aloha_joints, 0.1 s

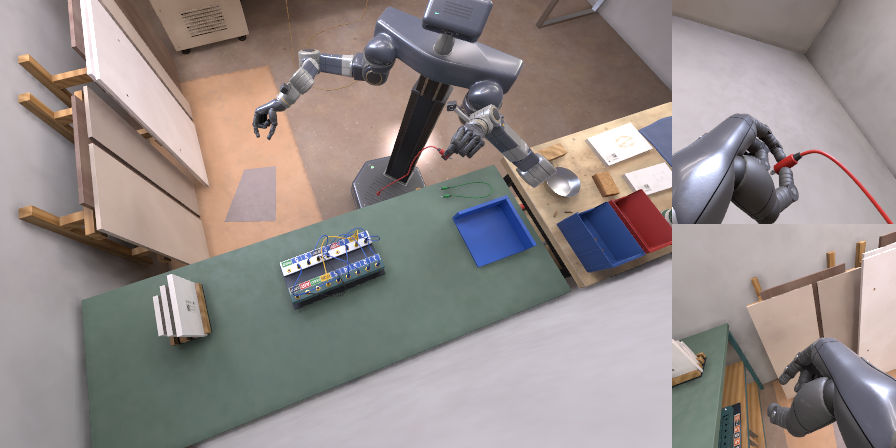R joints 76 79 -61 104 43 -78 107, 557 -435 1173, 73 23 -64, 29 -96 0, 14, tips 15 26 124, 15 67 126, 7 43 74, -10 40 66, -21 39 59. L joints 60 95 -44 120 30 -58 64, 503 176 1432, 94 -19 -30, -31 -1 -95, 1, tips 19 -35 106, 19 -56 107, 7 -45 63, -10 -43 56, -22 -42 51. Torso joints 589. Base. Camera 1038 146 2131, -31 -17 -94, -51 86 1
[1.041, 1.659, -0.762, 2.101, 0.521, -1.018, 1.119, 0.01, 0.019, -0.035, 0.106, 0.019, -0.056, 0.107, 0.007, -0.045, 0.063, -0.010, -0.043, 0.056, -0.022, -0.042, 0.051, 1.331, 1.381, -1.068, 1.818, 0.742, -1.365, 1.865, 0.15, 0.015, 0.026, 0.124, 0.015, 0.067, 0.126, 0.007, 0.043, 0.074, -0.010, 0.040, 0.066, -0.021, 0.039, 0.059, 0.589, 0.000, 0.000, 0.000]

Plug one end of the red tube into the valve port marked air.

[1.046, 1.654, -0.761, 2.102, 0.524, -1.012, 1.115, 0.00, 0.021, -0.050, 0.097, 0.022, -0.042, 0.098, 0.007, -0.045, 0.063, -0.011, -0.042, 0.056, -0.021, -0.041, 0.051, 1.331, 1.381, -1.068, 1.818, 0.742, -1.365, 1.864, 0.15, 0.015, 0.026, 0.125, 0.015, 0.068, 0.126, 0.006, 0.043, 0.074, -0.010, 0.041, 0.065, -0.021, 0.039, 0.059, 0.589, 0.000, 0.000, 0.000]
